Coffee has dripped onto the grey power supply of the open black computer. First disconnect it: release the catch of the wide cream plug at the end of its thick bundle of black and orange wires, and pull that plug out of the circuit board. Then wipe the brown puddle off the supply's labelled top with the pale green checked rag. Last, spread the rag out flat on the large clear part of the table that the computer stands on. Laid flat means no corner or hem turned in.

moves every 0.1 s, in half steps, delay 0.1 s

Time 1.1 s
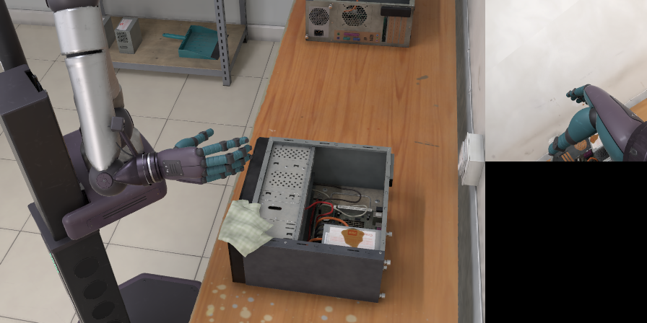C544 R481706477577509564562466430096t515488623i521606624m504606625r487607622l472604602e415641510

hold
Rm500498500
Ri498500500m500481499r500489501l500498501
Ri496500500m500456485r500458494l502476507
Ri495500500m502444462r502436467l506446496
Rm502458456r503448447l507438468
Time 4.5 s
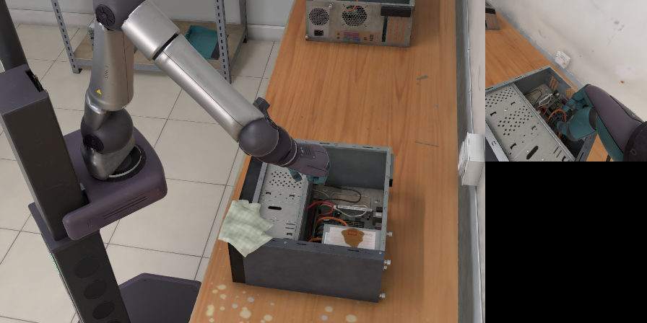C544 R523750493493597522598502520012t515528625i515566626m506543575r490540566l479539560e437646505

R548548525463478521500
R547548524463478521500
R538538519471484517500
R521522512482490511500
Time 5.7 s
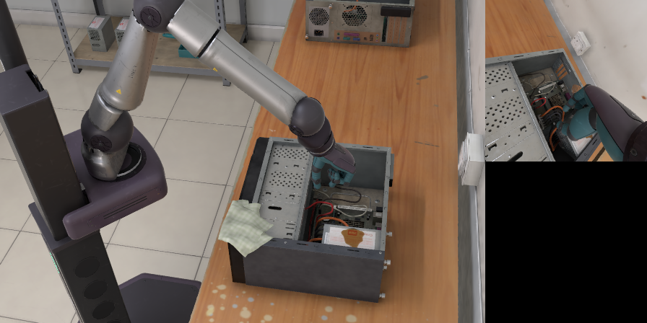C544 R533761496476597493591525532012t515527625i515566626m506543575r490540566l479539560e454652511

hold
hold
R498538506
R500580513
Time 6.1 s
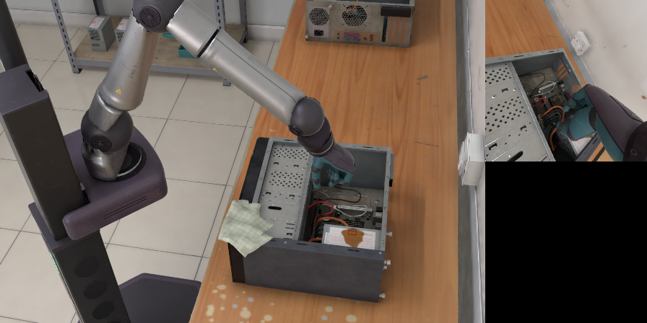C544 R533761496476597493591525532012t515527625i515566626m506543575r490540566l479539560e454652511

R500616517
R500618517501498498500
R500584513
R498542506
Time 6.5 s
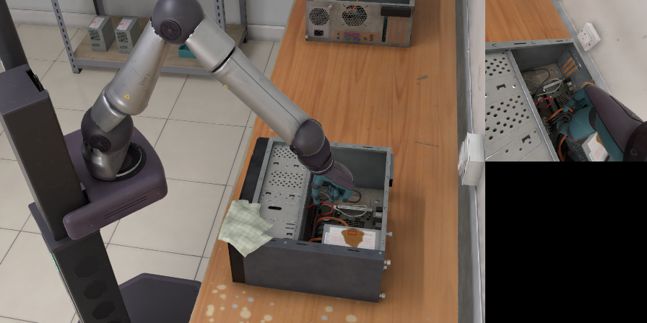C544 R533779499476597493591525533012t515527625i515566626m506543575r490540566l479539560e462657508

hold
R497500501500500500500
hold
hold
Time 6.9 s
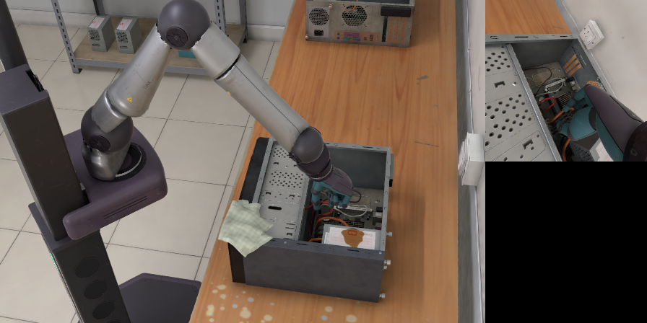C544 R533782500477597493591524533012t515527625i515566626m506543575r490540566l479539560e465659507

R489532502
R480564504
R473586504
R477582500
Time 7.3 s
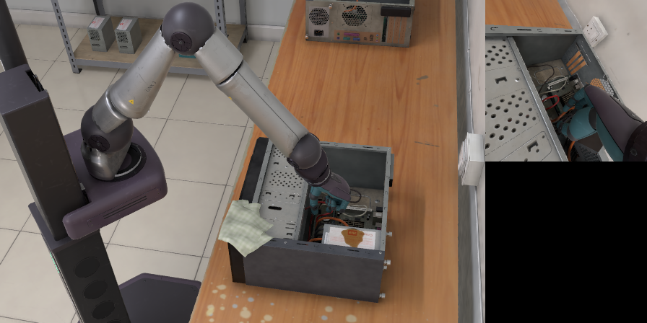C544 R531788500476597493591525533012t515527625i515566626m506543575r490540566l479539560e466661505

R480568497
R479556493
R480542485
R478536478
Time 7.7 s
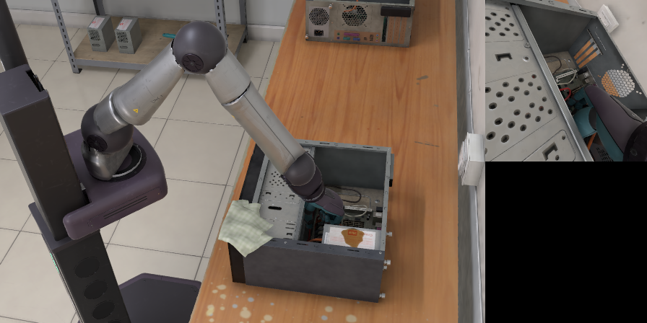C544 R529800499477597493591524533012t515527625i515566626m506544574r490540566l479539560e471667498

R477532473
R475530474
R476532479m500500502
R477536486
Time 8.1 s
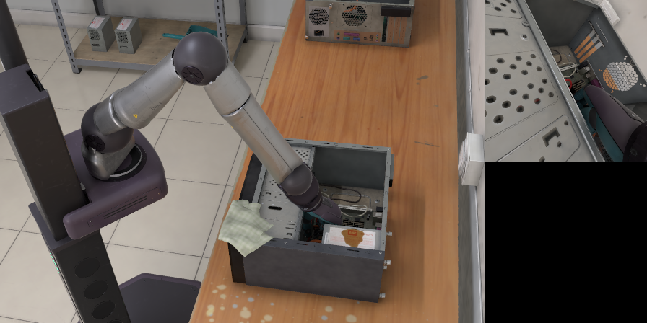C544 R528803496477597492591524533012t515527625i515566626m506544571r490540566l479539560e472669492

R478542490501500503500
R475542492
R475538493m500498507
Rm500498508
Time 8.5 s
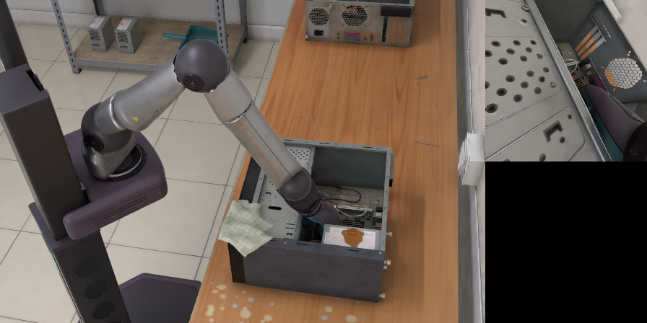C544 R527805494478597491591523534013t515527625i515566626m506546567r490540566l479539560e472671489

Rm500498509
Rm500498510
Rr501500499
Rm500498511
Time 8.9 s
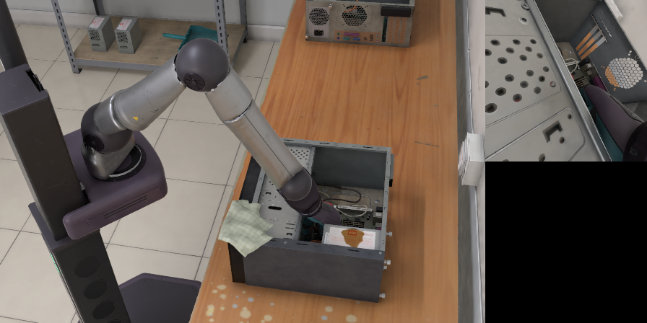C544 R527805494478597491591524534013t515527625i515566626m507545568r490540566l479539560e473671490

R474534495m499498511
R475536493m499498512
Rm499499512
Rm500499513
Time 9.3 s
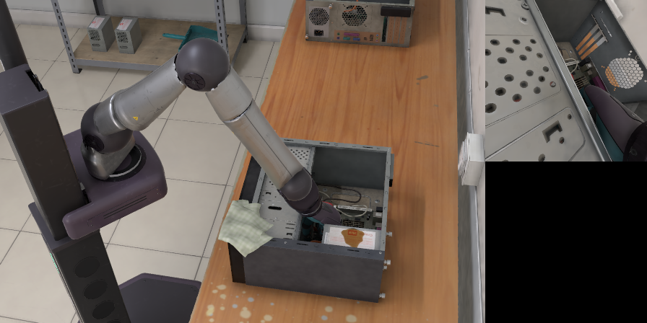C544 R527805494477597491591524534012t515527625i515566626m506543570r491540566l479539560e473671490

Rm500500514r500500499
Rm500500514
Rm499500514r499500500
Rm499501514
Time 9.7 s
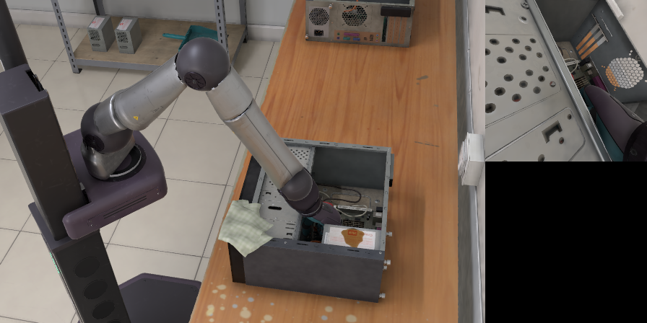C544 R527806494477597491591525534012t515527625i515566626m506542572r490541566l479539560e473672490

Rt500506500i500495500m500501506
Rm500502503
Ri500494500m500502503
R475536493t500502499i500498499
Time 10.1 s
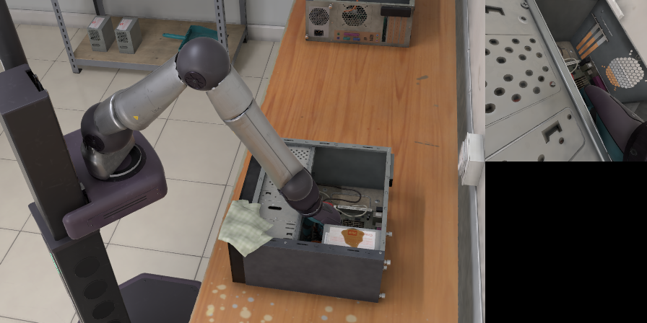C544 R527806494477597491591525534008t515530625i515563626m506544570r490540566l479539560e473672491

Rt501517495i502484495m500500503r500500499l500500498
Rt503533487i506469486m500499501r500500497
Rt506544477i509460476m500500499l501500497
Rm500501498r500500497
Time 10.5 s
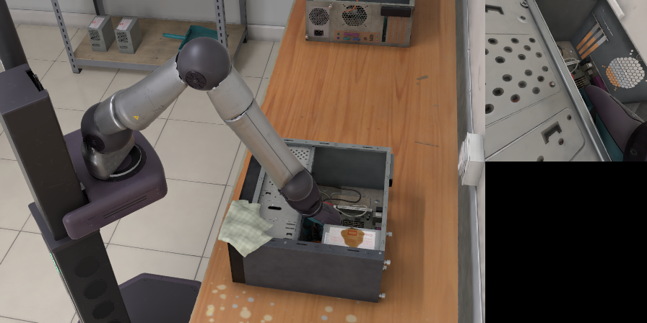C544 R527806494477597491591525534005t516532625i516559625m506544568r490541565l478539558e473672491

Rm500501498r500500497l501501497
Rt503541478m500500498
Ri508462477r500500497l500500498
Rr500500497l500500498
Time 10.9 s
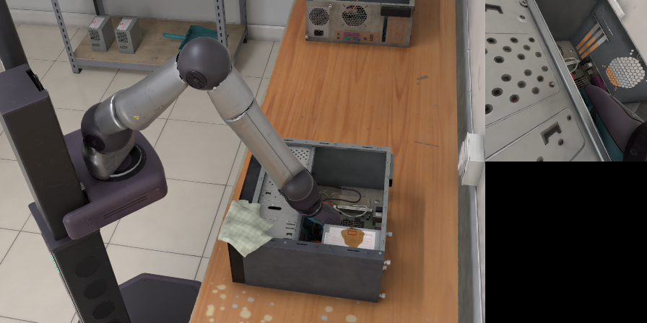C544 R527806494476597491591525534004t518533624i516558625m506547566r490541563l479540556e473672491

hold
hold
R486516497503502499500t503541477m500499499r500500497l500501498
R496502499500500500500
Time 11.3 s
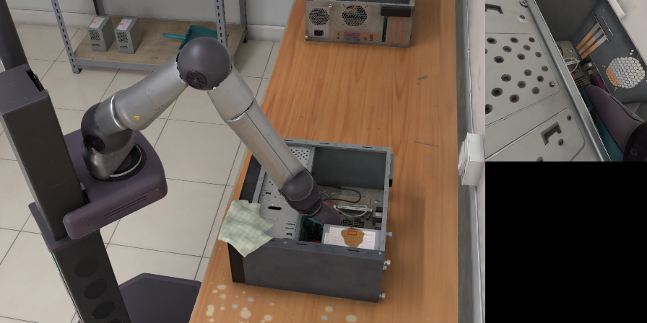C544 R527806494476597491591525534004t518533624i516558625m507547565r490542562l478540554e473672491

R501494498
R499490497r500501497l500501498
R499486496
R499484496
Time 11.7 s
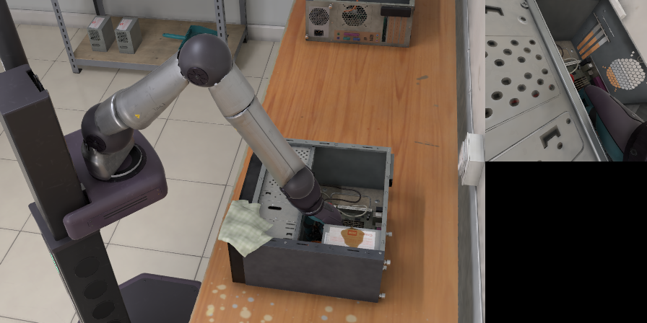C544 R528805494476596489590526534004t520534624i516558625m507548565r490543560l478541552e474671493

R499480496
R501478498
R503476499
R503478497
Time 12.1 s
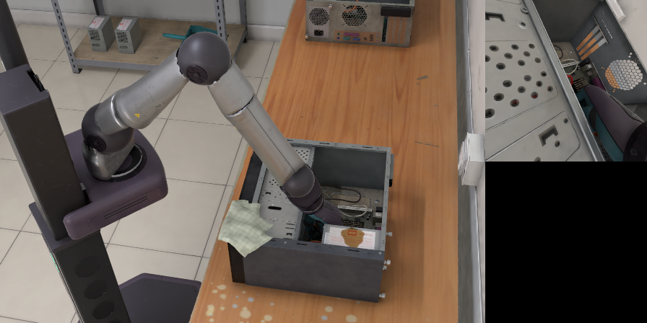C544 R528804494476596489590526534001t522536623i516558625m507548565r489544559l478542551e473670494

R503484499t499534480i508463477r500500498
Rt499535480
R501484498
Rt499536479i509462476
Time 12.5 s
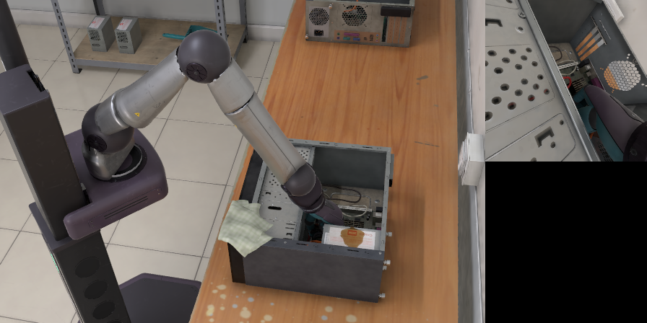C544 R528803494476596490590527534000t523540622i516556625m506547565r489544558l478542551e473670495

hold
R501486498t500535481i508462477
R496492499t498525488i506472485m500499500r500499500l500499501
R492496499t494504498i502492496m500497504r500498503l500499503
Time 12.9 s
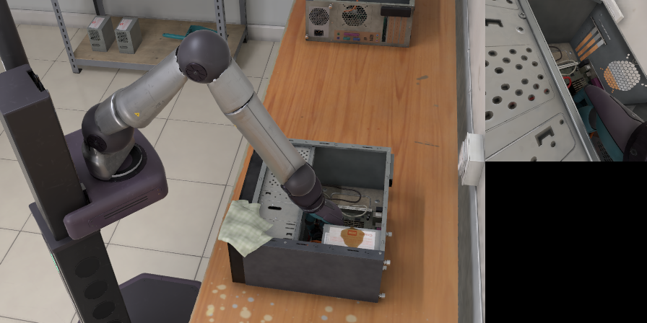C544 R528803494476596490590526534000t523540623i516556625m506548566r489544558l478542551e473670494

R492498499t492489501i499508500m500495507r501496505l501497506
R492498499t492486501i499510500m500496507r500498505l501498507
Rt492486501i499511500m500498506r500499503l501499505
Ri499506500m500499505r500500502
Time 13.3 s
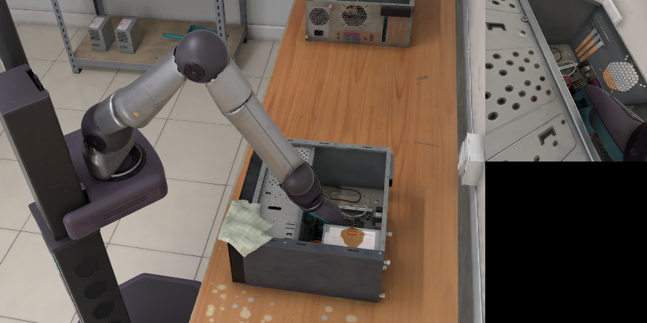C544 R528802495477597490591525534008t516530624i515564625m506544572r490541563l478539557e472669494

Rt499498500i500501500r500500502l500500502
Rt501502500m500499504
R491508495r500499501
R484514490504502501500r500499501
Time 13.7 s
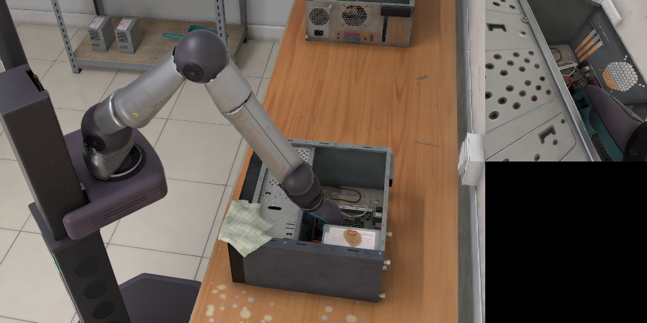C544 R528802495477597490591525534014t514526624i515567625m506543574r490541565l478539560e472669494

R479522488506502500500m499500503
R477530488
R479536488
R478542490501502503500m500499504
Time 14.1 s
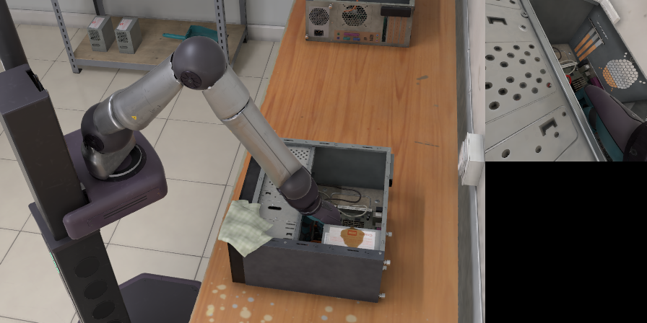C544 R527803494478597492591524534013t515527624i515567625m506544573r490540566l478539560e471670490

R479542493
R479538493m500499505
Rm500498507
hold
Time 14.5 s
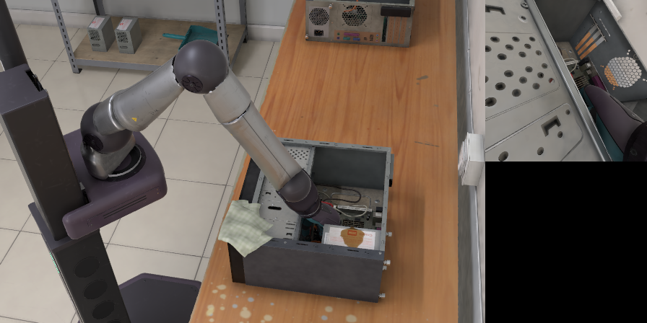C544 R527805493478597492591524534013t515527624i515566625m506544571r490540566l478539560e472671488

Rm500498508
Rr500501501
Rm501498509
R477536492m501499508
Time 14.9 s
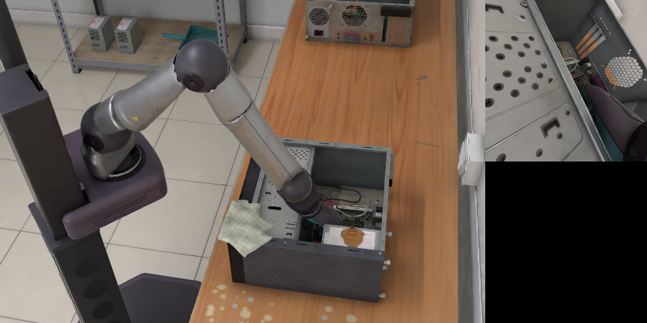C544 R527805493477597491591524534013t515527624i515566625m506544571r490540566l478539560e473672489

R476538490m501499509
R476540490m500499509r500501501
hold
Rm499499510
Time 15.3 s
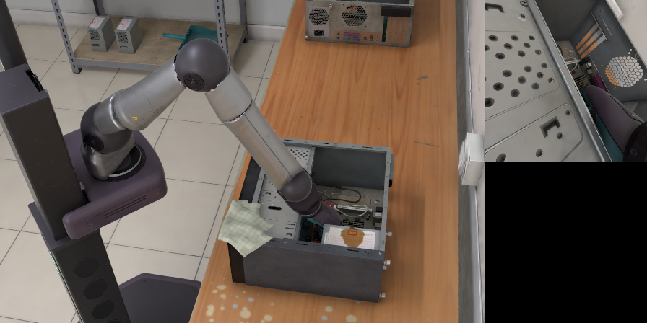C544 R527806493477597491591525534013t515527624i515566625m507543572r490540566l478539560e473672490

hold
Rr500501502
Rt500505500i500497500m500500505r500501501
Rm500500503r500500501
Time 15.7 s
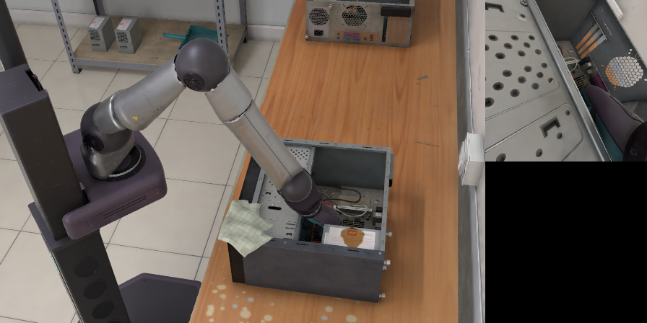C544 R527806493477597491591525534012t515527624i515566625m506543572r490540566l478539560e473672490

Ri500496500m500501502
Rt500504500i500496500m500500503
Rt500499500i500496500
Rt500504499i500497499r500501500
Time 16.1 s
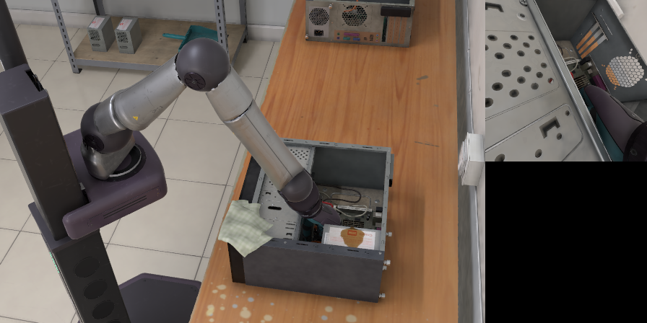C544 R527806493476597491591525534007t515531625i515563625m506545570r490540566l478539560e473672490

Rt502521493i503481493m500499502r500501498l501501498
Rt504536484i506467484m500499499r500500497
Rt506541478i508462478m500500498r500500497l501501497
Rm500501498r500500497l501500497
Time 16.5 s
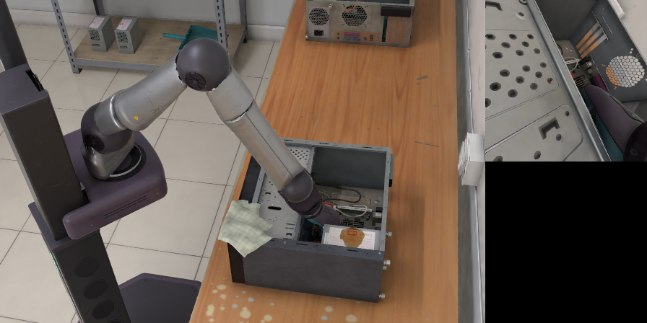C544 R527806493476597491591526534003t514534624i516559625m506545569r490540564l479539559e473672490

Rm500501498r500500497
Rt507540478m500500498l500500498
Ri508464479r500500497l500500498
hold
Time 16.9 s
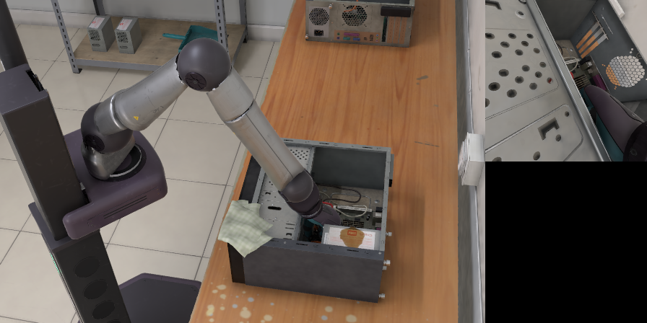C544 R527806493476597490591526534004t514534624i516558624m506548566r490540562l479540556e473672490

R479530493t507541478m500499499l500501498
R489514496502502501500
R499500497500500500500i508463478r500500497l500501498
R501492498
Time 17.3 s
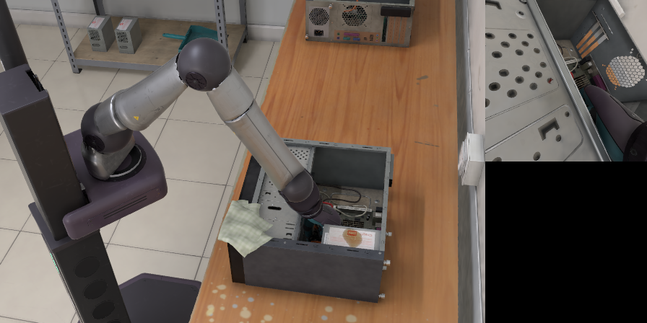C544 R527806493476597490590526534004t514534624i516558624m506548565r490541561l479541553e473672491

R499488497
R499486496t507543477m500498499r500501497l500501498
R499482496e496490507
R499478496
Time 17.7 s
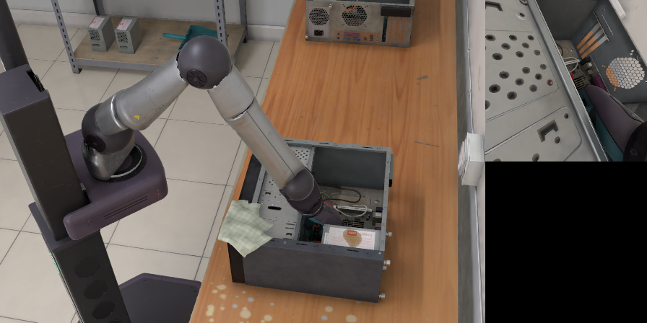C544 R527805493476596489590526535004t514533624i516557624m506548565r490542559l478541552e473671492

R501476496
R501474498i508463477r500501497
R501476498
Rt505545476i507466479
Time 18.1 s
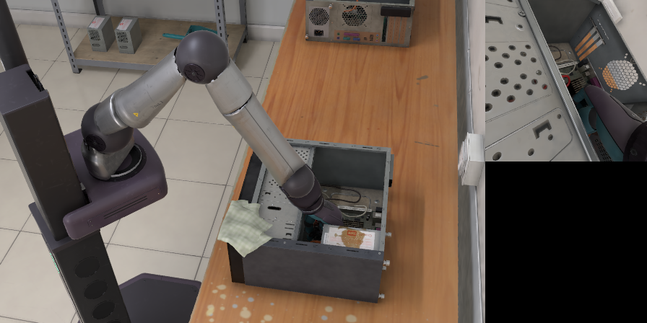C544 R528803493476597490590526535003t516532625i517554624m506547565r490543558l478542551e472669494

hold
R499498497
hold
Rt505547475i507466478m500499499
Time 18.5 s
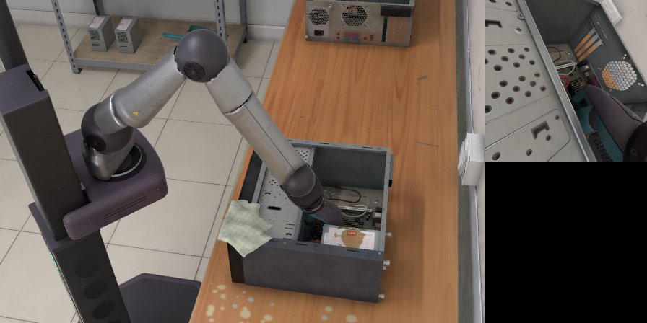C544 R528802493476597490590526535004t516532625i517554624m506547565r490544557l478542551e472669494

R501492496
R511474499
R523460500
R540458495
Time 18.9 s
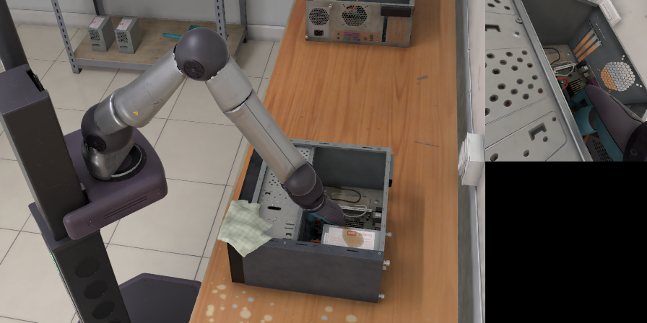C544 R528801493476597490590526534004t516531625i517553624m506547564r490544557l478542551e472669495

R553468488
R561480483
R562490481
R548506485
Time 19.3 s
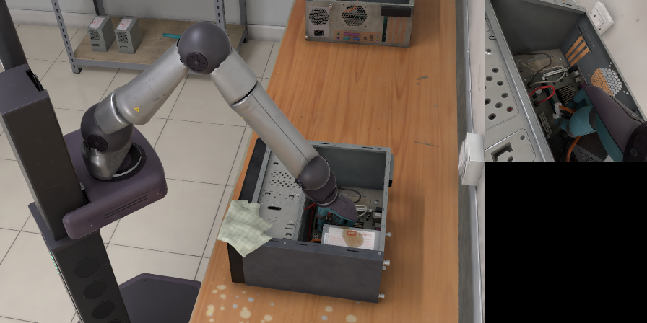C544 R537796493476597491590526534002t522532625i517552623m506547564r490543556l478542551e474669500

R532518488t498546475m500498499
R516516491
hold
hold
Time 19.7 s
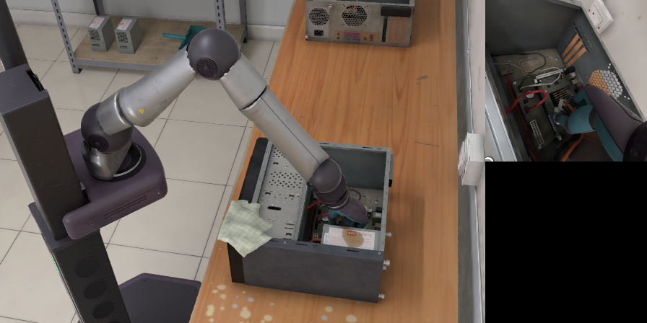C544 R542799492476597491590526534000t532539623i517550623m506546563r490543556l478542551e477673500

hold
Rt489537479
hold
Rt491534481i506473482r500500501l500500501
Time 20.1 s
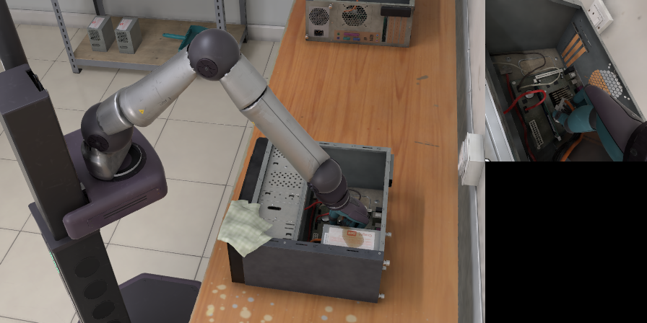C544 R542799492476597490590526534000t535542622i517549622m506546563r490543556l478542551e478673500

Rt490520491i503487493m500500502r500498504l501499503
Rt485493502i498513504m500496507r500496505l501498507
Rt483482505i497522506m500498511r500498508l500498505
Rt480479505i496525506m500498511r500499506l500499503
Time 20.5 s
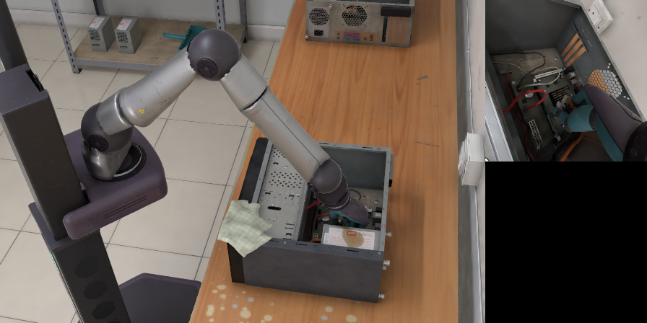C544 R542799492476597490590526534000t537546620i518544619m506544565r490540560l479540555e478673500

Rt481480504i496524505m500500509l500500502
R499498489t482485501i498511501r500500502
Rt481487500i500499500m500501506
Rt476490499i501495500m499501506l500500502
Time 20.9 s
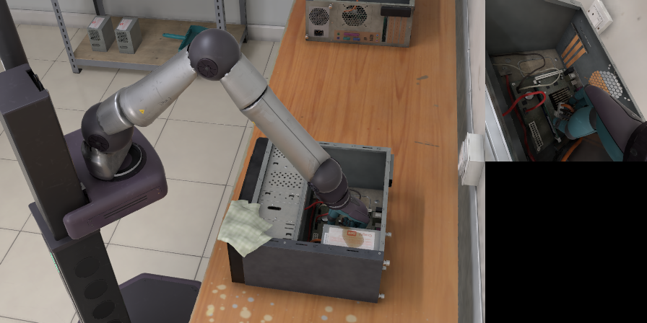C544 R542799493476597491591525534013t525528624i514571626m507542572r490540566l478540558e478673500

R500496487m499502505
Rt477499498i500497500
Rt480501497
Rt481503497m500502503
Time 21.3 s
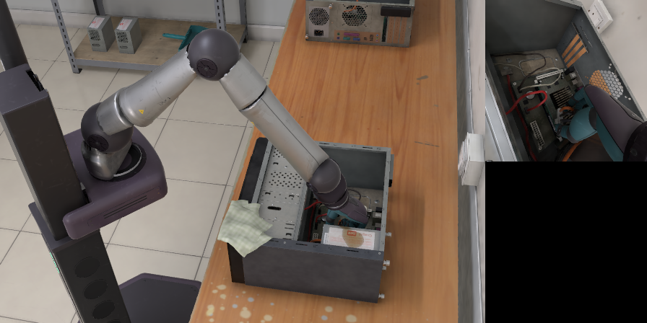C544 R542799493476597491591526534017t515522625i515566626m506543575r490540566l478539560e477673500

Rt483504497
Rt485505497
R507484492t486506497
R513464500t487507497m500501502
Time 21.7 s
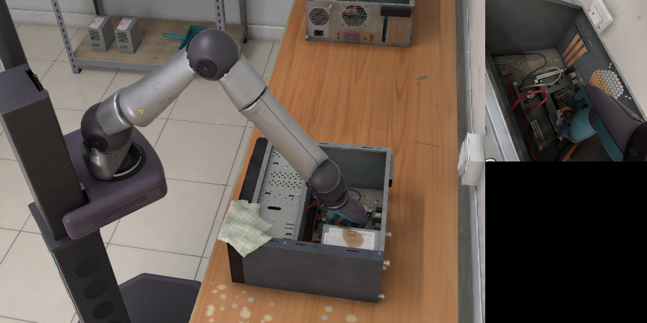C544 R541799493476597491591526534016t512523625i515565626m506544576r490540566l478540560e477673500

R511434506t488507497m500501501
R504408506t489508497
R496390505t489509497m500501500
R491376501t491509497
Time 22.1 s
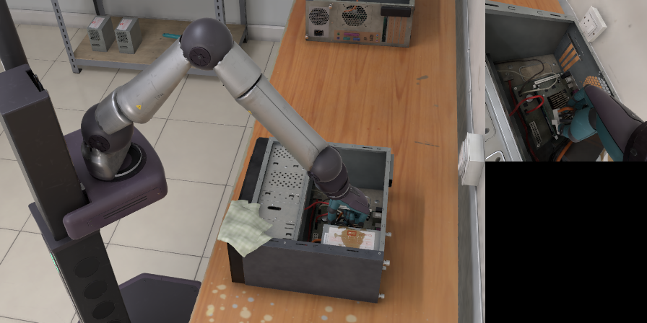C544 R542789494476597491591526533015t510524625i515565626m506545577r490540566l478540560e474669503

R486372504t493510497
R480374502t508501501m500499499
R482400502t512497502
R487440500t511496502m500499498
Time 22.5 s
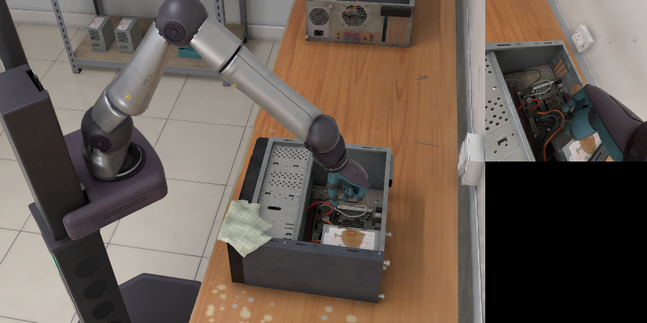C544 R540768494477597490591525534007t506532623i515565626m506545576r490540566l478540560e464658508

R494476500
hold
hold
hold
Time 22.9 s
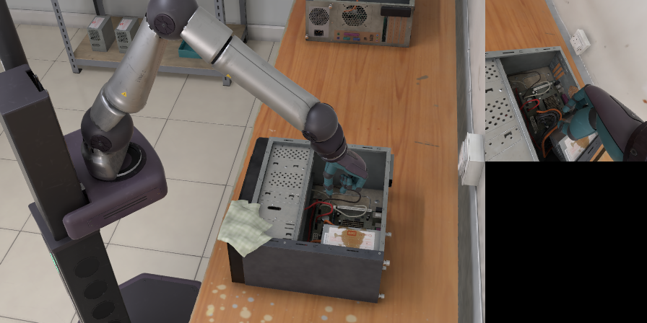C544 R539764494476597490591526534010t514529624i515564626m506544575r490540566l478540560e460655510

Rt500498501i500503501m500499501
Rt500489502i500514502m499501513r500500504l501499501
Rt500474502i501525501m498511533r499503528l502496515
Rt501465499i504533499m498541546r497530552l498512541
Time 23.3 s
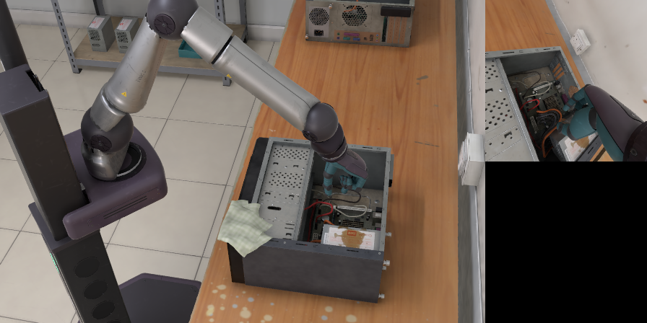C544 R539764494476597490591526534015t514526625i515568627m506543578r490540567l478539560e460655510

Rt501469497i503527497m499555536r497557550l494545546
Ri505517497m500548518r498558528l491566526
Rm500528503r500539505l494549505
Rm500512499r500518498l499525494
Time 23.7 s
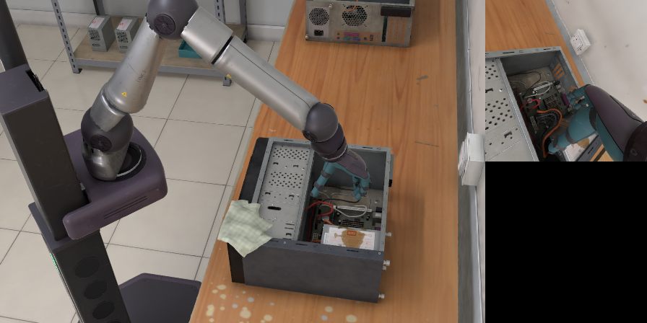C544 R539764494476597490591526534096t515489623i520604625m504599626r487595624l472589608e460655510

Rm500505499l501509496
R494498498t500508502i500496501m500496500r500498499l501496502
R472496490501504496500t500516501i500488501m500488500r500489500l501492504
R443492482503508491500t500515501m500488500r500489500l500491504
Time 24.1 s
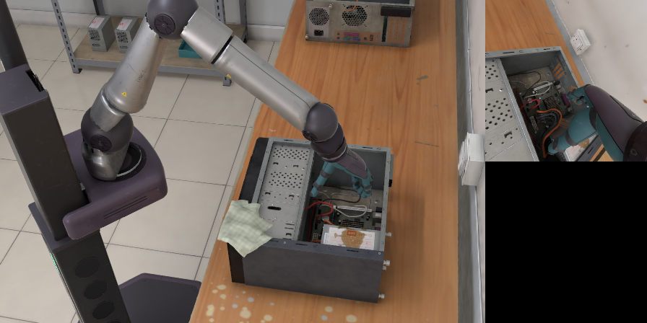C544 R539764494476597490591526534096t515492624i521601626m504603625r487603622l472599605e460655510

R418490474505510487500t500511500i500493499m500489500r500489500l500490503
R409488471503510486500t499511500i500493499m500488500r500489500l500490502e424462489
R409490471503510486500t499513500i500490500m500488500r500489500l500485501e423466490
R409490471505510487500t500512500i500489500m500488500r500488500l500487500e422470492
